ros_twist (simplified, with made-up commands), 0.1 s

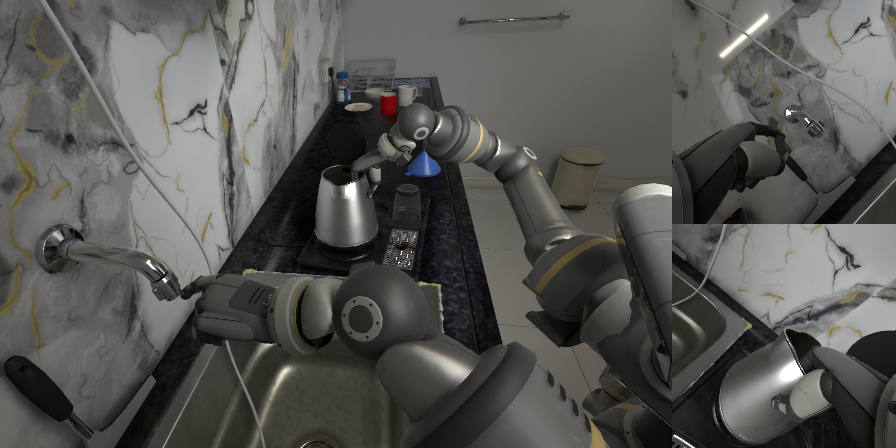R 496 -568 175, 3 -4 -100, 78 -62 5, 0, tips 12 31 104, 15 43 104, 3 42 105, -12 42 103, -24 55 92. L 837 -192 285, 44 -36 -82, -64 52 -57, 0, tips 28 -65 79, 24 -92 102, 4 -34 54, -8 -32 49, -18 -31 46. Camera 790 103 588, -26 -79 -56, -93 35 -7

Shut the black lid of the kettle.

right_twist: {linear: {x: 0.000, y: 0.000, z: 0.000}, angular: {x: 0.00, y: 0.00, z: 0.00}}
right_gripper: {position: 0.000}
right_thumb: {thumb_x: 0.000, thumb_y: 0.000, thumb_z: 0.000}
right_index: {index_x: 0.000, index_y: 0.000, index_z: 0.000}
right_middle: {middle_x: 0.000, middle_y: 0.000, middle_z: 0.000}
right_ring: {ring_x: 0.000, ring_y: 0.000, ring_z: 0.000}
right_little: {little_x: 0.000, little_y: 0.000, little_z: 0.000}
left_twist: {linear: {x: 0.000, y: 0.000, z: 0.000}, angular: {x: 0.00, y: 0.00, z: 0.00}}
left_gripper: {position: 0.000}
left_thumb: {thumb_x: 0.000, thumb_y: 0.000, thumb_z: 0.000}
left_index: {index_x: 0.000, index_y: 0.000, index_z: 0.000}
left_middle: {middle_x: 0.000, middle_y: 0.000, middle_z: 0.000}
left_ring: {ring_x: 0.000, ring_y: 0.000, ring_z: 0.000}
left_little: {little_x: 0.000, little_y: 0.000, little_z: 0.000}
